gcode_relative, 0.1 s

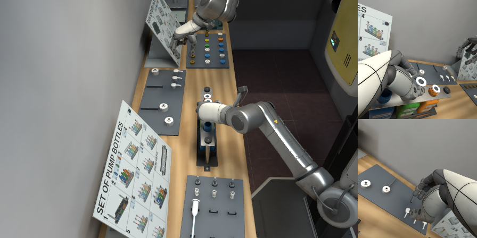R 601 -303 1082, 0 1 -100, 100 0 0, 33, tips 15 26 134, 26 75 135, 7 75 135, -11 44 71. L 507 -45 1032, -1 -83 -55, -100 0 1, 6, tips 16 -34 134, 17 -64 136, 7 -48 70, -11 -46 62. Base. Camera 550 769 1760, 6 -71 -70, -100 -4 -4

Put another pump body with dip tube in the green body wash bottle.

T1 G91 G1 X0.0 Y0.0 Z0.0 A0.0 B0.0 C0.0 S33.4
T2 G91 G1 X0.6 Y0.0 Z-6.5 A0.0 B0.0 C0.0 S0.0
